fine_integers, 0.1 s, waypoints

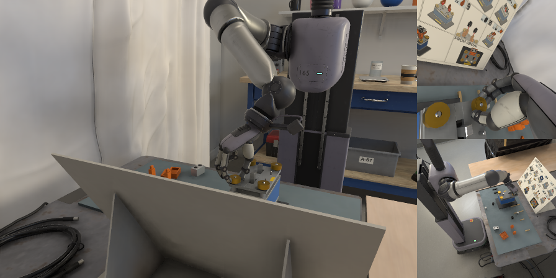R 542 -77 869, 0 1 -100, 66 -75 -1, 18, tips 12 24 104, 20 55 105, 5 54 105, -8 36 47. Base. Camera 1098 141 1146, -85 -43 -31, -45 89 0
54165,-7703,86863,-29370,-10975,19,1772,1228,2438,10400,1963,5534,10471,514,5407,10502,-840,3553,4746,0,0,0

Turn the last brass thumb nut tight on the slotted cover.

54163,-7647,86950,-30964,-5324,-12,280,1436,3974,9902,1854,4826,10302,495,4780,10279,-837,3383,4880,1,-37,1
